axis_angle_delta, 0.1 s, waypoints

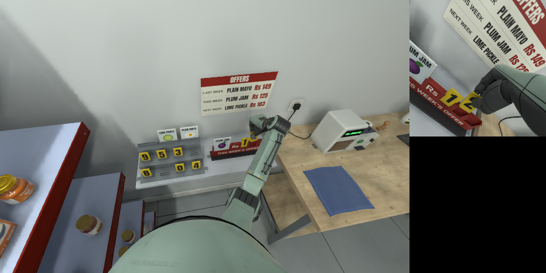R 697 -354 170, 16 -14 -98, 98 11 15, 0, tips 19 46 148, 27 65 149, 5 66 149, -16 61 145. Base. Head -6 49. Camera 107 -8 852, 65 -7 -75, -11 -99 0

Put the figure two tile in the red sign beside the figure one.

position: 0.0 -0.9 -0.6; rotation: 0.99 0.04 -0.13 6.6; gripper: 0.0; thumb: 0.0 1.6 -0.6; index: 0.0 -0.9 -0.4; middle: 0.1 -0.4 -0.1; ring: 0.0 0.0 0.0
base: 0.0 0.0 0.0
head: -0.2 -0.1
